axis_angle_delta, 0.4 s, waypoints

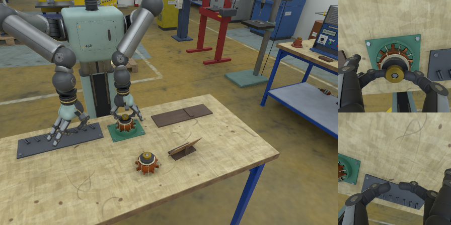R 605 -210 155, 0 0 -100, 44 -90 0, 15, tips 0 -17 129, 23 103 129, 0 15 130, -23 103 129. L 493 26 81, 0 0 -100, -18 -98 0, 30, tips 0 25 129, 23 -81 144, 0 -23 131, -23 -78 145. Base. Camera 1402 -196 771, -73 38 -57, 43 90 5

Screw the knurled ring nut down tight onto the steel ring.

right position: 0.0 0.0 0.0; rotation: -0.92 -0.35 -0.15 0.1; thumb: 0.0 0.0 0.0; index: 0.0 0.0 0.0; middle: 0.0 0.0 0.0; ring: 0.0 0.0 0.0
left position: -0.1 -0.2 -0.1; rotation: 0.00 0.00 -1.00 49.9; gripper: 1.6; thumb: 0.0 -0.1 0.0; index: 0.0 0.2 0.0; middle: 0.0 0.2 0.0
base: 0.0 0.0 0.0
